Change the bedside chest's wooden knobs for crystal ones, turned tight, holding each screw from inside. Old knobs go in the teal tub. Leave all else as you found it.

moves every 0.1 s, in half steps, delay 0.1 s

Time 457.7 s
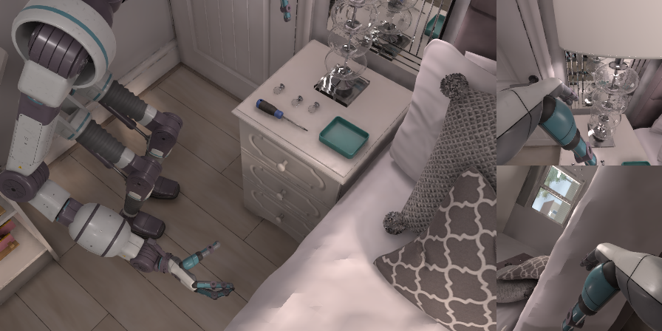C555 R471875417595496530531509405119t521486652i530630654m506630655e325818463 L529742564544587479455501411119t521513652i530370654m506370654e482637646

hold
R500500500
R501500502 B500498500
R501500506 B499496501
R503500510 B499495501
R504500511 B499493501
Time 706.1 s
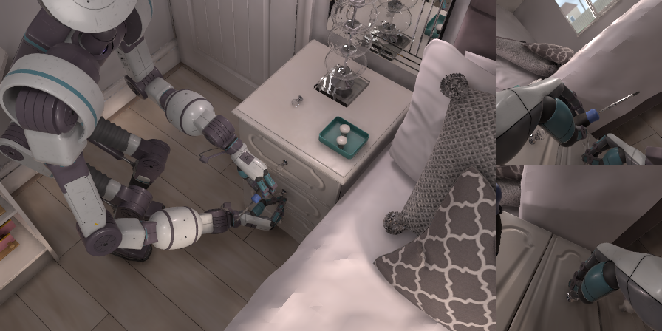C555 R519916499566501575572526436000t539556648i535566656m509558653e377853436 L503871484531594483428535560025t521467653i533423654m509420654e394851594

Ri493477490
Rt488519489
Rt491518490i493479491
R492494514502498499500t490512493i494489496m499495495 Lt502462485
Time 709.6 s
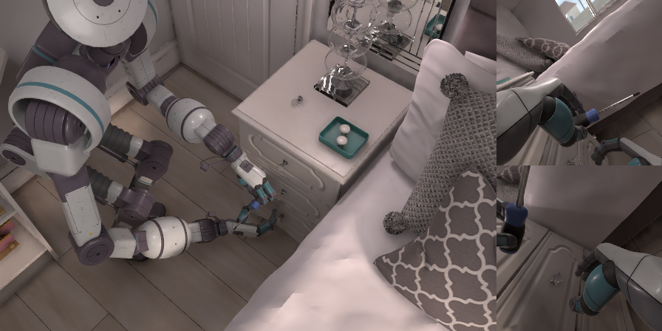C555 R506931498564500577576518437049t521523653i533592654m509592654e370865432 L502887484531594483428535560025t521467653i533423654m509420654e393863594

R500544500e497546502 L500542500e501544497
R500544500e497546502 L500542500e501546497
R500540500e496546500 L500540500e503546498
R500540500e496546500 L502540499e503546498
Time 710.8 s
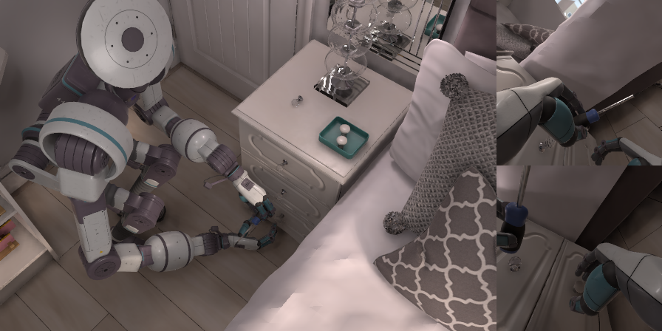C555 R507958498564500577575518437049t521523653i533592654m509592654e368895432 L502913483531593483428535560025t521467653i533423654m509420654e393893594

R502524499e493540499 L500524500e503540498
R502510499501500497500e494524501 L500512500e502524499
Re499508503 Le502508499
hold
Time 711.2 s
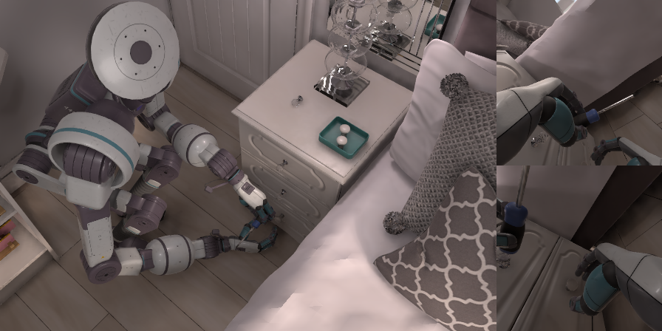C555 R507961498564499577576517437049t521523653i533592654m509592654e367901432 L502916483531593483428535560025t521467653i533423654m509420654e394898593

hold
hold
L500500500
R515500503
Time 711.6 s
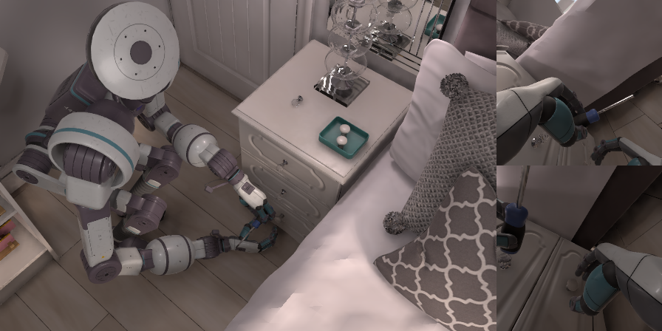C555 R507961498564499577576517437049t521523653i533592654m509592654e367900432 L502917483531593483428535560025t521467653i533423654m509420654e394898593

R541500512498502501500
R552500519
R544500526
R527500524499500503500 L500500500500502500500
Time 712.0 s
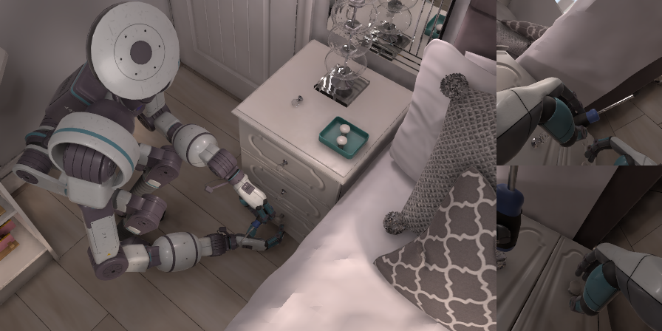C555 R516960501565499576575517436049t521523653i533592654m509592654e374902437 L502917483531593483428535560025t521467653i533423654m509420654e394898593

R512502514
hold
hold
hold
Rt500503500i500498500m500497500
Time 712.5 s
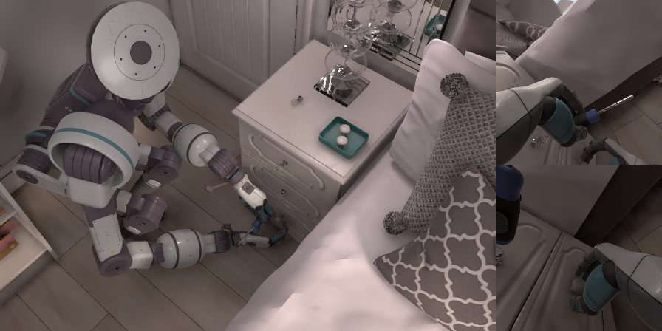C555 R518961503565500576575517436048t521524653i533592654m509592654e374903439 L502917483531593483428535560025t521467653i533423654m509420654e394898594

R500500500501500502500t500504500i500497500m500495500
Rt500504500i500497500m500495500
Rt500504500i500497500m500495500
Rt500504500i500497500m500495500
Ri500497500m500495500
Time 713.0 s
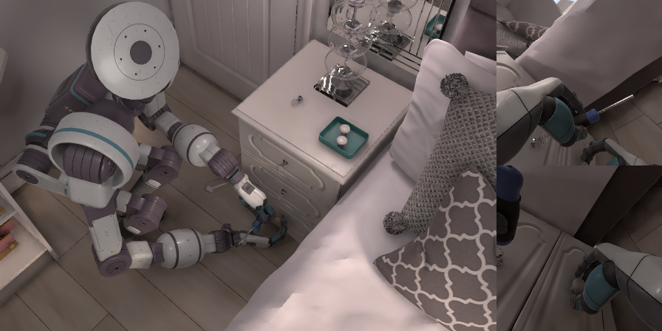C555 R518961503565501576575518436038t522528653i533588654m509586654e374903439 L502917483531593483428535560025t521467653i533423654m509420654e394898594

Rt500504500i500497500m500495500
Rt500504500i500497500m500495500
R500500500499500498500t500504500i500497501m500495500 Lt504462485
Rt500504500i500497501m500501500
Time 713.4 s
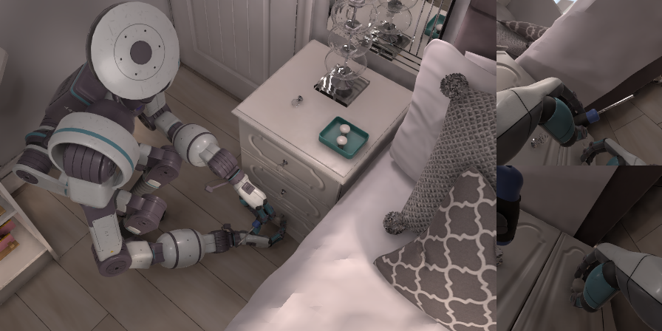C555 R518961503565501576575518436029t522533653i533584654m509580655e374903439 L502917483531593483428535560025t521467653i533423654m509420654e394898594

Rt499504500i500496500m500501499
Rt499499500i500494500
Rt500501500i500499500m500499500
Rt501514496i499493498m500492498
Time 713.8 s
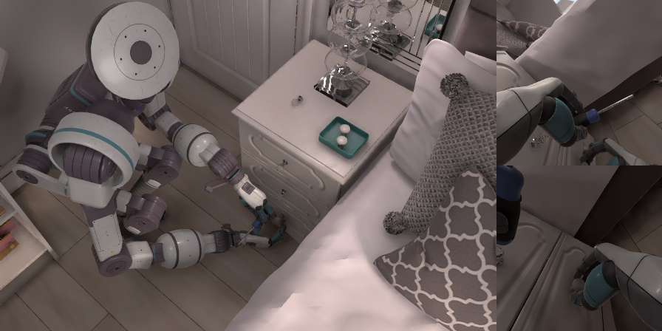C555 R518961503565500576575518436027t521534653i534581655m509581654e374903439 L502917483531593483428535560025t521467653i533423654m509420654e394898594

Rt503528491i498487495m499487495
Rm499487495
R499500498t503527491i498486496m499487495
R495500496t503527491
R493500492t503530490i498485496m500486495
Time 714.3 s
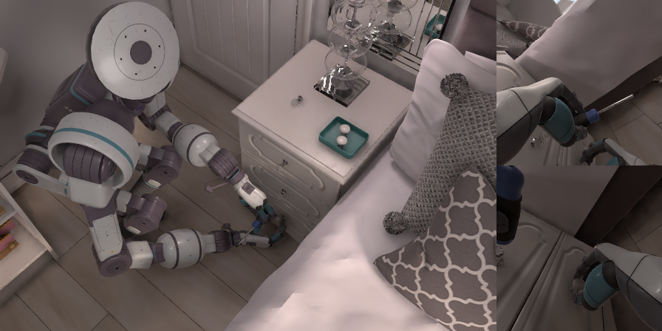C555 R518961503565500576575518436022t522537653i533580654m509579654e374903439 L502917483531593483428535560025t521467653i533423654m509420654e394898594

R491500489t504533487i498483494m499484493
R488500486t504536485i498481493m499482492
R485500481
R483500477t504535486
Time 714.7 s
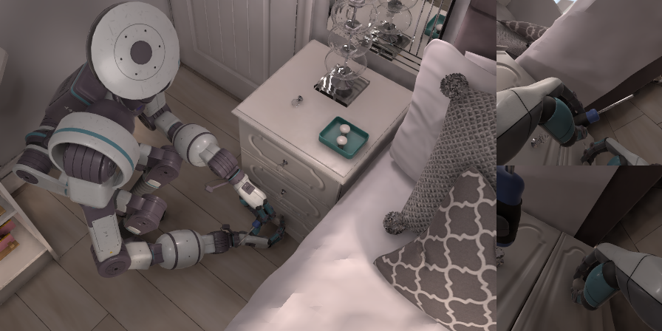C555 R516961502565501576575518436021t522538653i534580655m508579654e373902438 L502917483531593483428535560025t521467653i533423654m509420654e394898594

R478500473
R474500469
R470500462
R465500458
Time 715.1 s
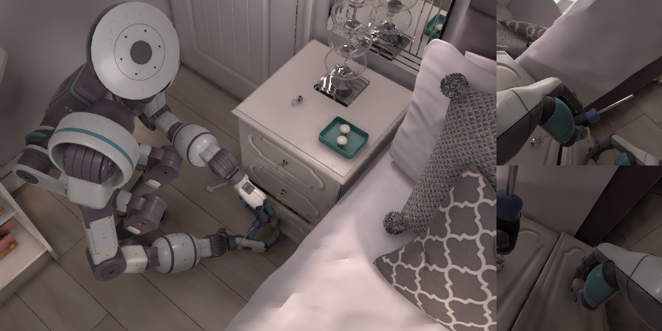C555 R512961497565501576575518436021t522538653i534580655m508579654e369901433 L502917483531593483428535560025t521467653i533423654m509420654e394898594

R460500453
R457500448
R453500444
R451500440
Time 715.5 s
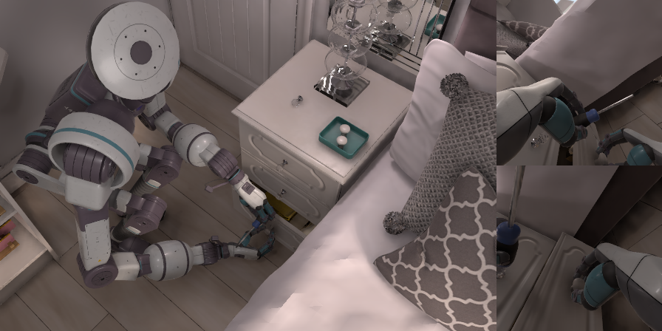C555 R504961487565501576575518436021t522538653i534580655m508579654e362898424 L502917483531593483428535560025t521467653i533423654m509420654e394898594

R450500439
R447500438
R446500436
R446500436
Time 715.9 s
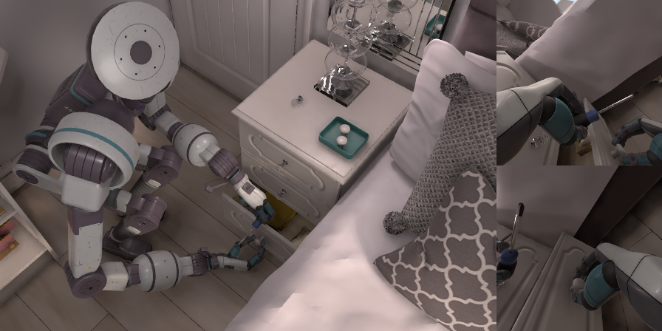C555 R494961476565501576575518436021t522538653i534580655m508579654e355893414 L502917483531593483428535560025t521467653i533423654m509420654e394898594

R447500438
R448500440
R452500442
R455500447
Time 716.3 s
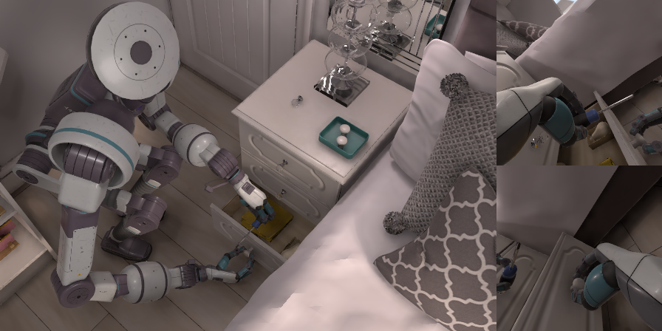C555 R484961463565501576575518436021t522538653i534580655m508579654e349887405 L502917483531593483428535560025t521467653i533423654m509420654e394898594

R459500452
R462500457
R467500461
R472500465
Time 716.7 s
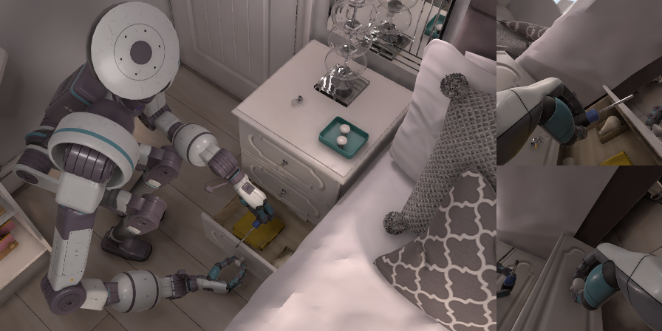C555 R476961454565501576575518436021t522538653i534580655m508579654e346882399 L502917483531593483428535560025t521467653i533423654m509420654e394898594

R476500472
R480500477
R483500482
R486500483
